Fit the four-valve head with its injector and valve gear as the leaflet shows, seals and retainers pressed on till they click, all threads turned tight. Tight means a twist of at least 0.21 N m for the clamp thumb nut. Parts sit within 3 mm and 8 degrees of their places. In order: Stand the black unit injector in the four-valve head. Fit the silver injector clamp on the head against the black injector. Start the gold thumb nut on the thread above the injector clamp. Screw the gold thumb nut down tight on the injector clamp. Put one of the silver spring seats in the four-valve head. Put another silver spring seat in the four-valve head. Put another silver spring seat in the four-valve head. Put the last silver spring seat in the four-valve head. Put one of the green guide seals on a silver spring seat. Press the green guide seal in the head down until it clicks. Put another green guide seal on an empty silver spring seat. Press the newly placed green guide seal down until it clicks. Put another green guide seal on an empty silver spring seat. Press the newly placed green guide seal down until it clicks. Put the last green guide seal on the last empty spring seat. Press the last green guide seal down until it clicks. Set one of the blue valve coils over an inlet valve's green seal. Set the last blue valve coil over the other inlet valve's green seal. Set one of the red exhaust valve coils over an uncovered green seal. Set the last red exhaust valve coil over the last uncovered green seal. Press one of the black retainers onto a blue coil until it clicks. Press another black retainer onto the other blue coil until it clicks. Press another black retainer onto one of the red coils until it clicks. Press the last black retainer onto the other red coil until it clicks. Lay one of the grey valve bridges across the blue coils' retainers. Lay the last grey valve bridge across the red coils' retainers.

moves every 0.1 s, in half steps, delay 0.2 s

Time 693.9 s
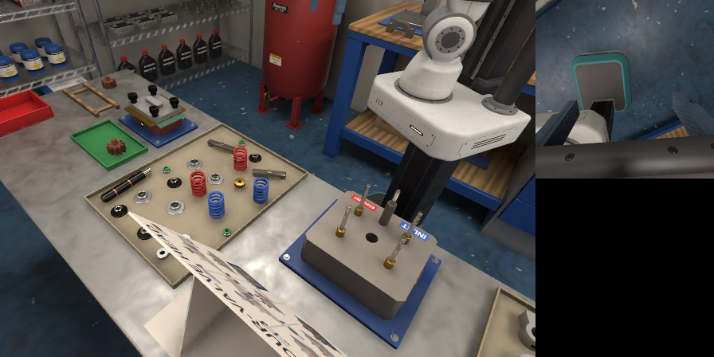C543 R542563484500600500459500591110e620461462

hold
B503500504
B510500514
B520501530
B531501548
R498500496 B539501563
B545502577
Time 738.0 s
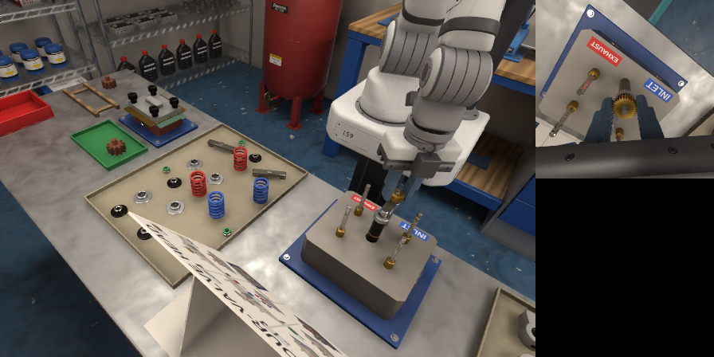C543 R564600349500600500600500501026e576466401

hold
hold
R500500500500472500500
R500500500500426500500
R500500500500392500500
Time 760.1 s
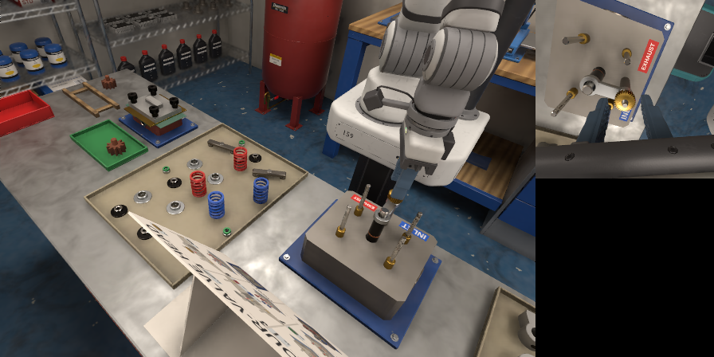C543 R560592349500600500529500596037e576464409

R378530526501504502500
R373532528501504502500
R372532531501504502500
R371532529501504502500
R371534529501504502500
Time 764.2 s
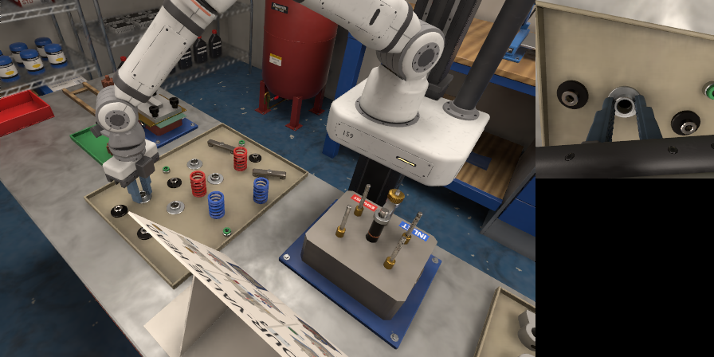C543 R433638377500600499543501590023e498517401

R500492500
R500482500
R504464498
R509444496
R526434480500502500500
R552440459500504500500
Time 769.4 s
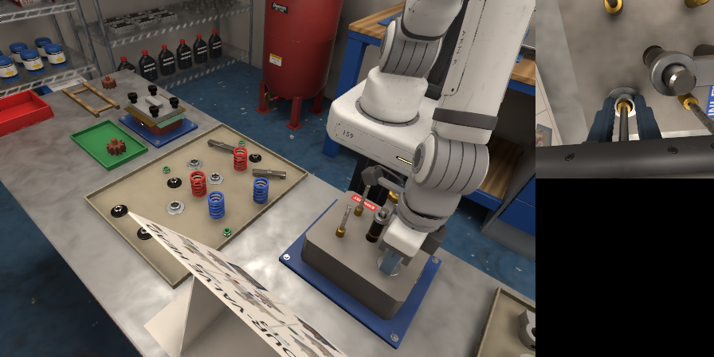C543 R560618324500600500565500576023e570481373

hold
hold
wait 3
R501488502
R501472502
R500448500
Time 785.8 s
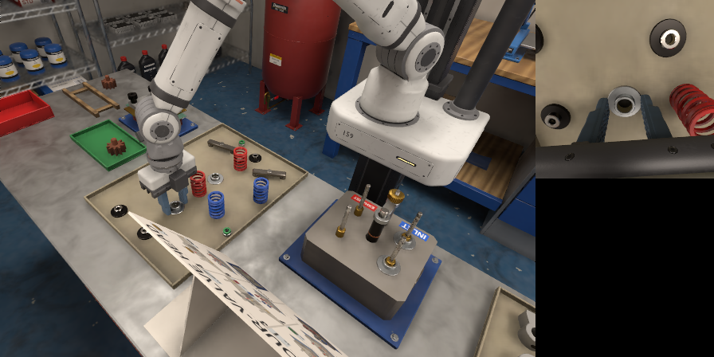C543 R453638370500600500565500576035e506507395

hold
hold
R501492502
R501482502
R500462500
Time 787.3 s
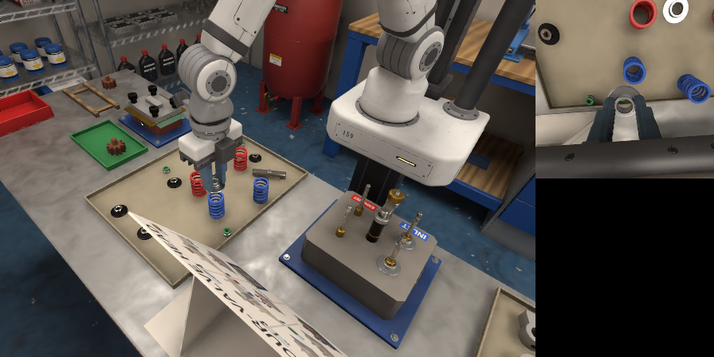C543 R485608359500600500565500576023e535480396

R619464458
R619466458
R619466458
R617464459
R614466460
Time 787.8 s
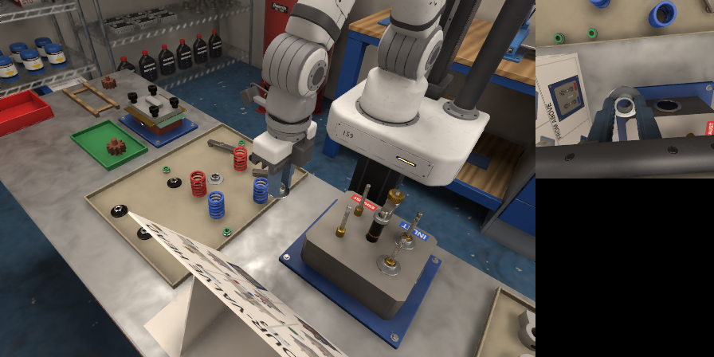C543 R516599349500600500565500576023e555471397

R600474464
R578484469
R550496480
R525510491
R507514497
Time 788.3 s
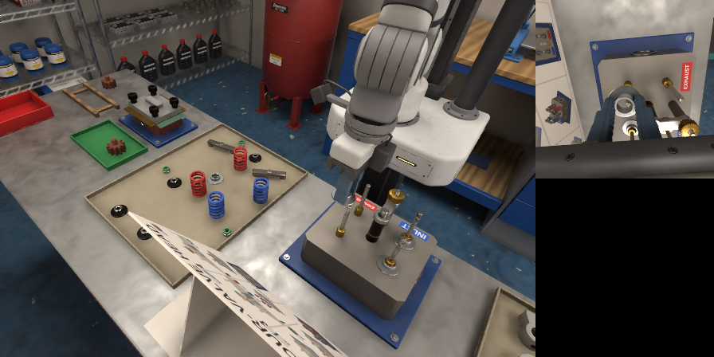C543 R539593341500600500565500576023e567467399

R502508499
hold
hold
hold
R499502498
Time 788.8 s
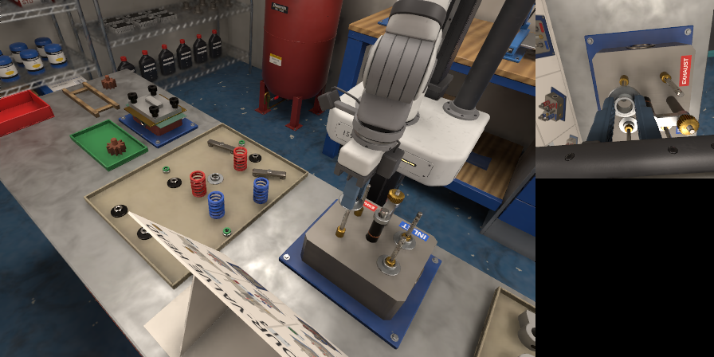C543 R541595341500600500565500576023e567468397

R501506497
R501514497
R500524500
R500542500
R500556500
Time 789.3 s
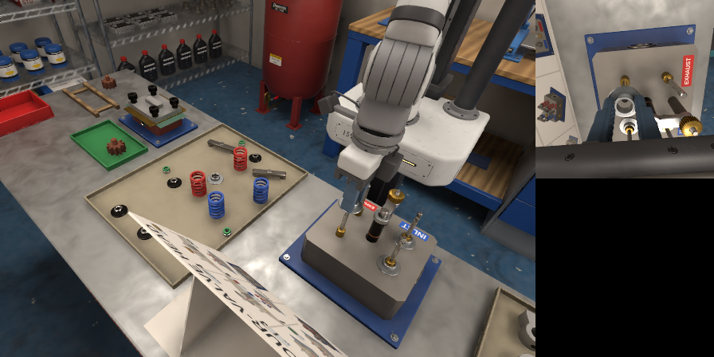C543 R541598340500600500565500576023e566469395

R500558500
R501552502
R501540502500500500500
R500528500
R500522500
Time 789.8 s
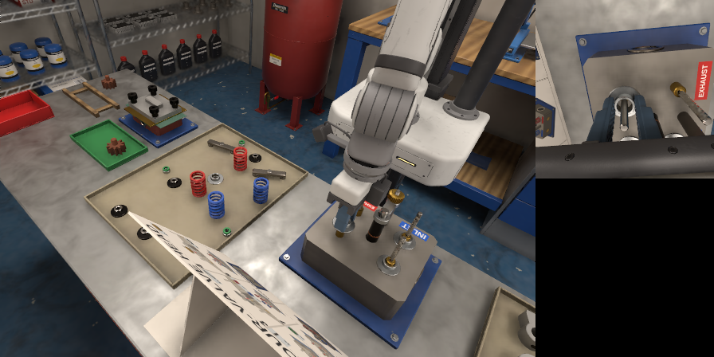C543 R541612340500600500565500576023e561474385

R500522500
R503522501
R502518499
hold
hold
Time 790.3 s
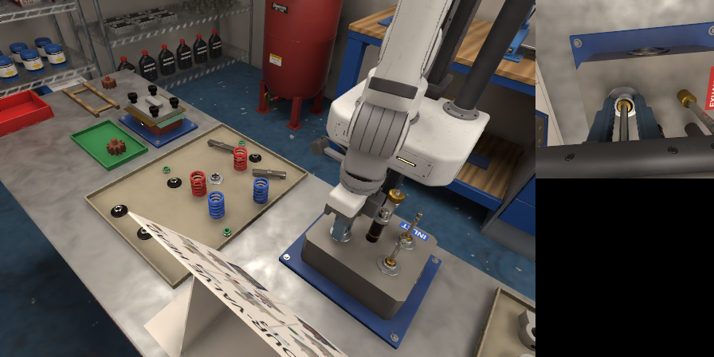C543 R541617340500600500565500576023e559477381

R500502500500500500510
hold
hold
hold
hold
hold
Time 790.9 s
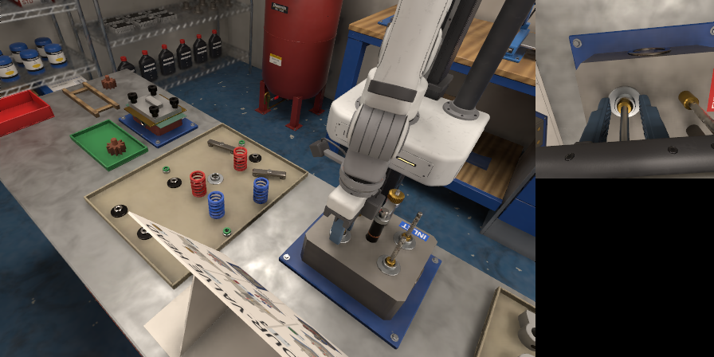C543 R541618340500600500565500576033e559478381

R501492502
R501478502
R500452500
R500430500
R500414500
R498410501500500500504
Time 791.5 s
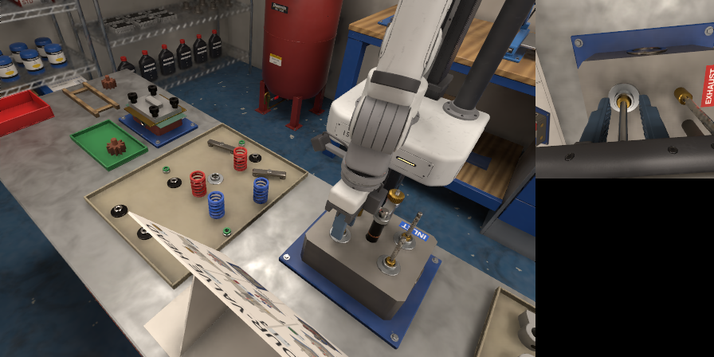C543 R541611340500600500565500576033e562473387

R487432510
R472464526502498499500
R449500543
R429522558500496500500
R417536570500494500500
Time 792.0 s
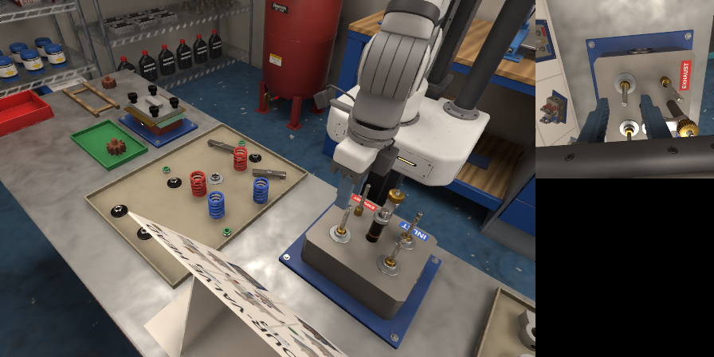C543 R537595344500600500564500577037e565468399

R411540575500494500500
R409542576
R408542578501496502500
R408540578501494502500
R408540578501494502500
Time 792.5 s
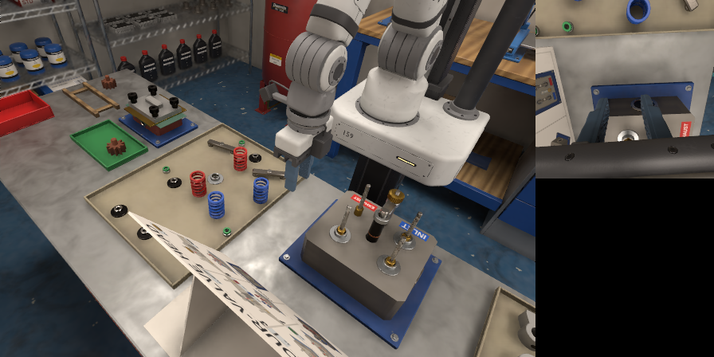C543 R514604362501600500561500579037e551471401

R408542578501494502500
R407542576501494502500
R411540575501494502500
R414538573
R426534564501496502500
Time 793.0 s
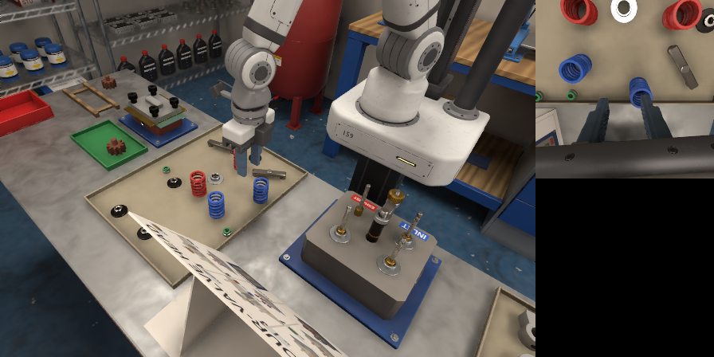C543 R490615382501600499557500582037e532479406

R438528552501496502500
R458520534
R476512520
R489504509
hold
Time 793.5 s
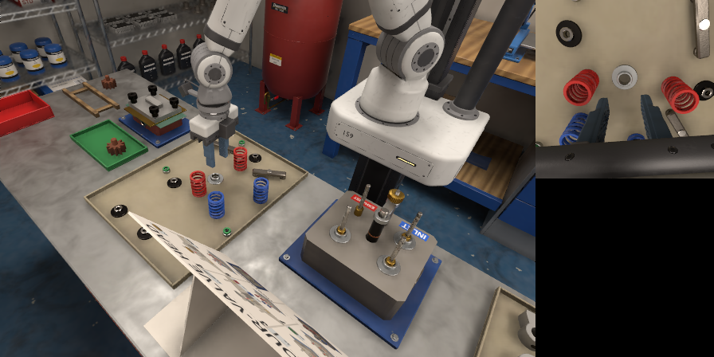C543 R474622395501600499555500584037e520485411

hold
hold
R499508498
R499520498
R500536500
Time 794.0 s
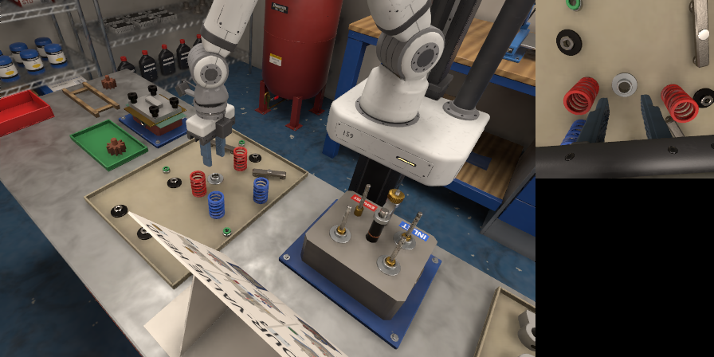C543 R473623396500600500555500584037e520486411

R500548500500498500500
R502552499
R502546499
R500532500
R500522500
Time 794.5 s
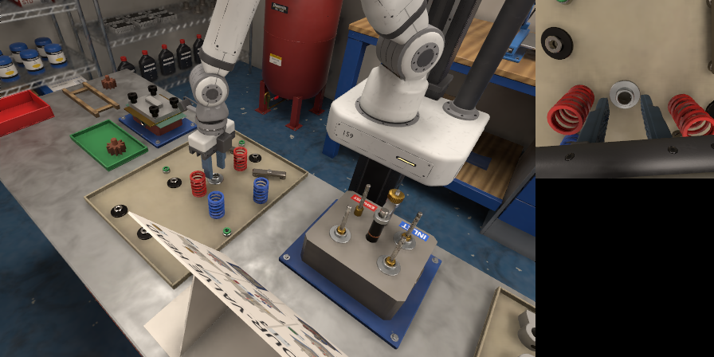C543 R474635396500600500554500584037e513493409

hold
hold
hold
R501500502
R500500500500500500463
R500500500
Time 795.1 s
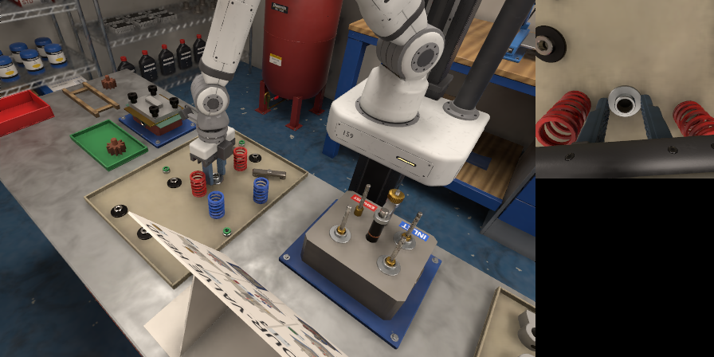C543 R473637396500600500554500584037e511495408

hold
hold
hold
hold
R500498500
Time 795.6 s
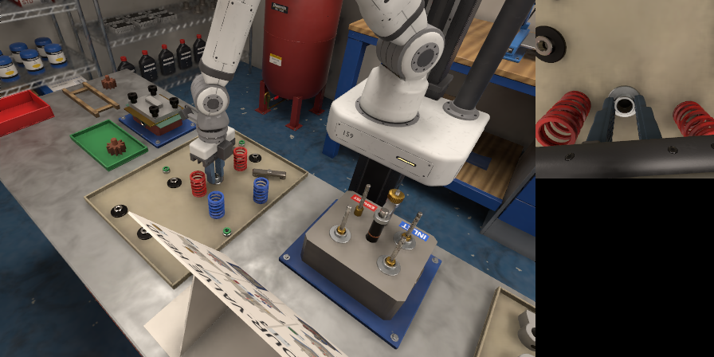C543 R473637396500600500554500584023e511495408

R500490500
R500476500
R504456498
R513440494
R536434482500502500500
R561438466502504499500
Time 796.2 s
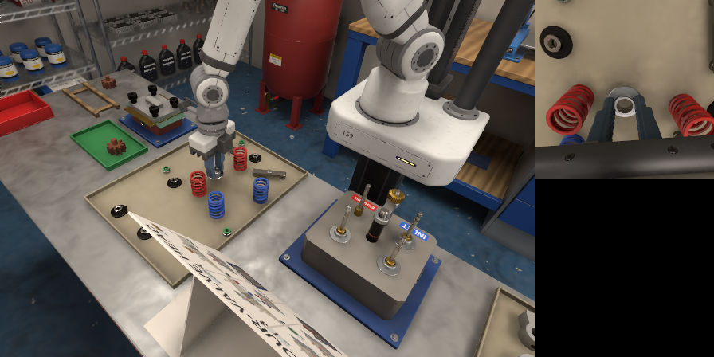C543 R474629395500600500554500584023e516489409

R584446454501504497500
R598452445499504498500
R604454445500506500500
R604456445500506500500
R604456443499504498500
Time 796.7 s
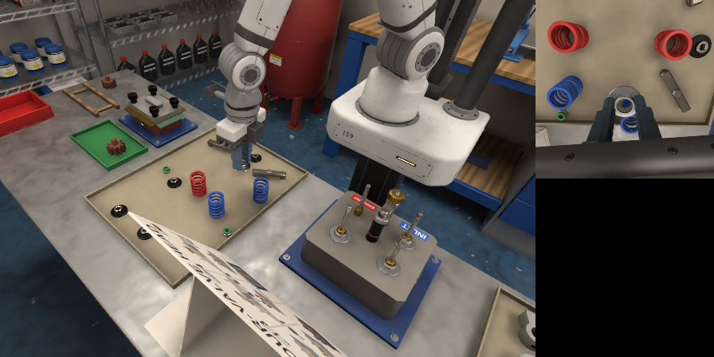C543 R496615384500600501557500582023e537476406

R604456443499504498500
R604456443499506498500
R604456443499506498500
R604454443499504498500
R604454445499504498500
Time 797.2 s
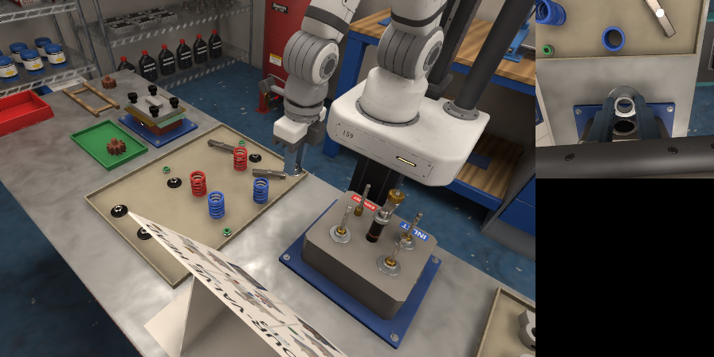C543 R524603369500600501561499579023e559467406

R601456446499506498500
R592462450
R573474458499504498500
R553488467
R530502480
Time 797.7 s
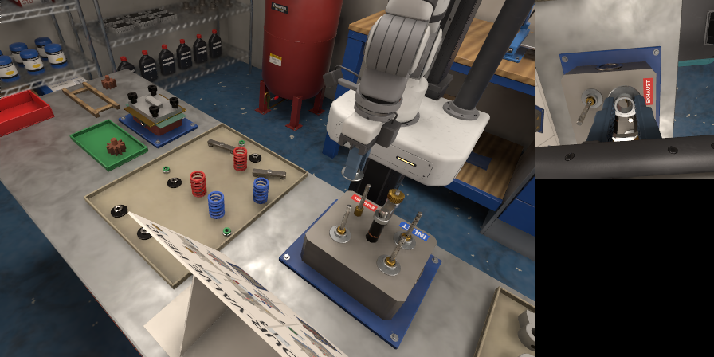C543 R548593357500600501564499577023e573464410

R511512491
hold
R500504500
hold
hold
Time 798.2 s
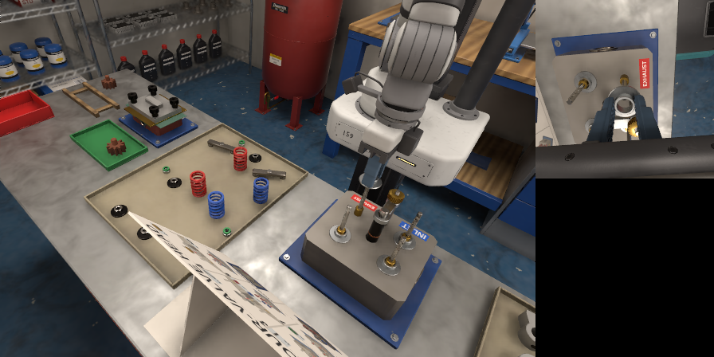C543 R552595354501600501565499576023e574464408

R500502500
R500508500
R500516500
R500526500
R500542500
R500556500
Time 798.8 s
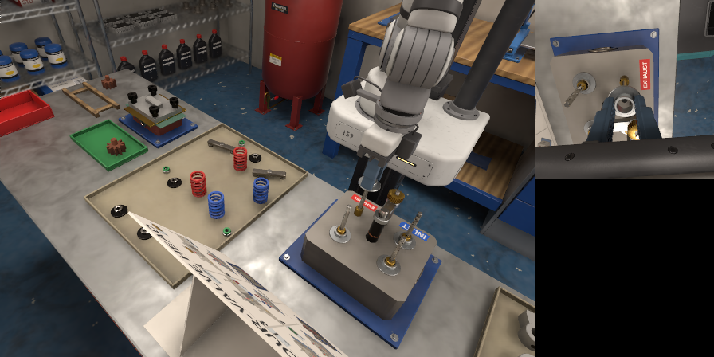C543 R552598354501600501565499576023e572465405

R500558500
R500552500
R501540502
R503528501
R503522501
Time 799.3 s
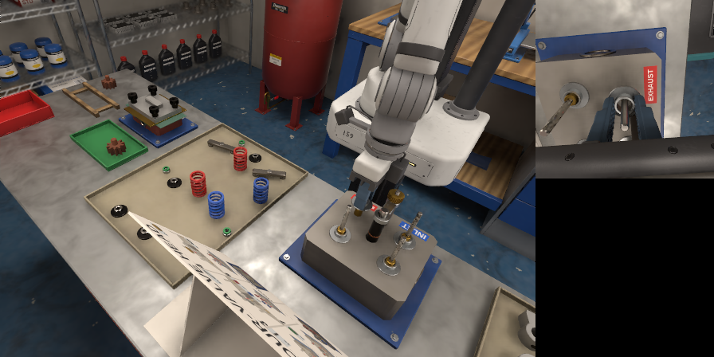C543 R552612354501600501565499576023e567470392

R500522500
R501522502500500500500
R500518500
hold
hold
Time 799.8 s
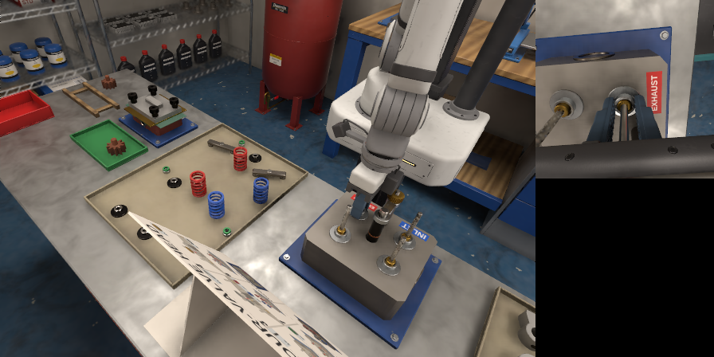C543 R552617354500600500565500576023e565473387

R500502500500500500510
hold
hold
hold
hold
hold
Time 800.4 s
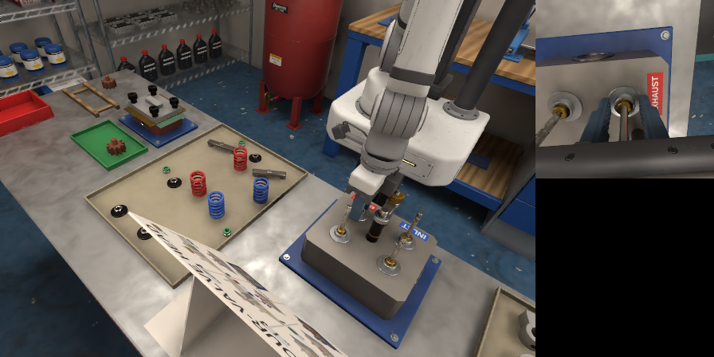C543 R552618354500600500565500576033e565473386

R500490500
R500476500
R500450500
R501428502
R501412502
R496410502
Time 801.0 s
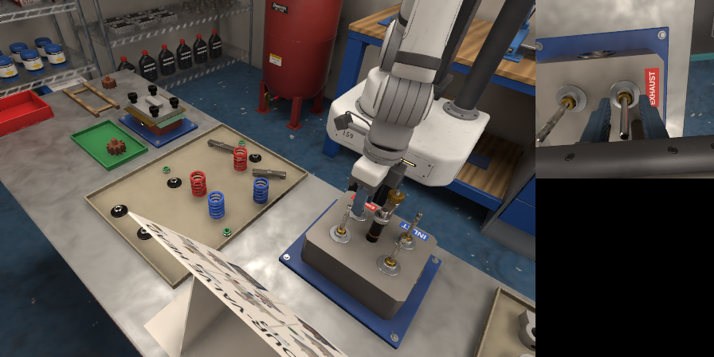C543 R552608354500600500565500576033e569468396

R477434508
R455468518
R426502531
R404520541
R391530546
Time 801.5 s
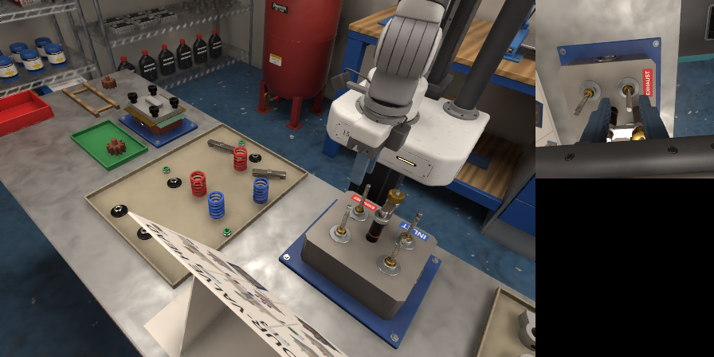C543 R544595358501600500565500576033e571464409

R386532549
R385534551
R383534552
R385532551
R384532550
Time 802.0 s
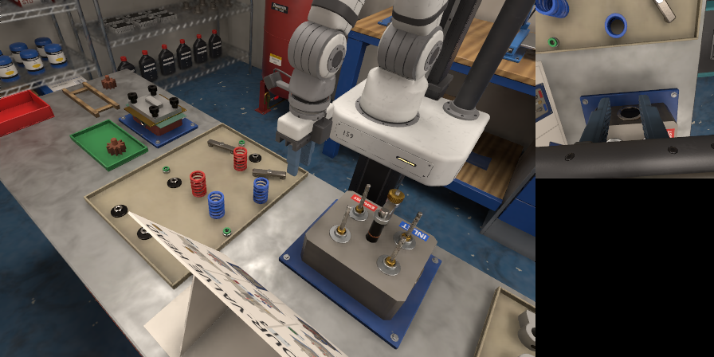C543 R511604372501600500565499576033e554469406

R384534550
R383534552
R383534552
R384532550
R384534550
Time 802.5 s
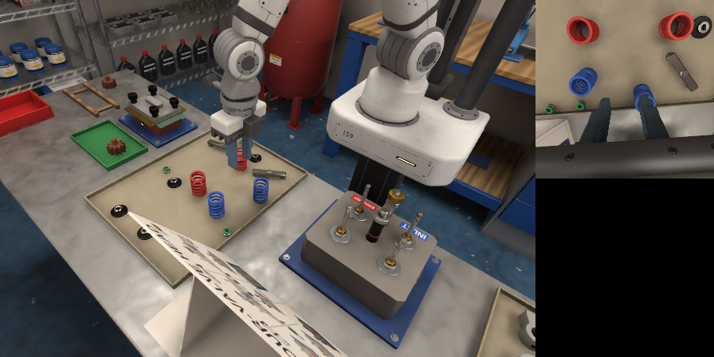C543 R484611383501600500565500576033e533478407

R384534550
R387532551
R390530547
R404528541
R423524534
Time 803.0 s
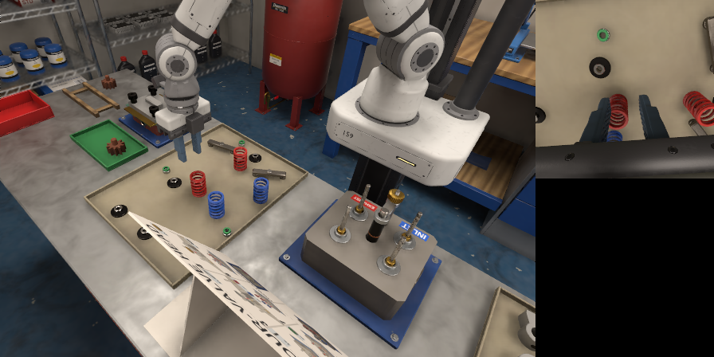C543 R454619396501600500565500576033e513492412

R449516523
R469508514
R485504505
hold
R500500500
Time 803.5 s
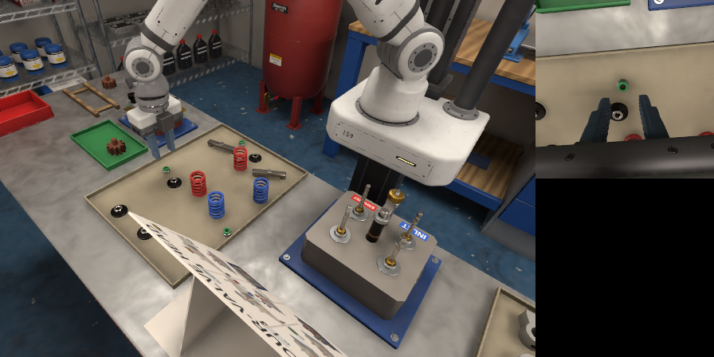C543 R441623401501600500565500576033e505499415

hold
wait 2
R500508500
R502518499
R501536497
R501548497
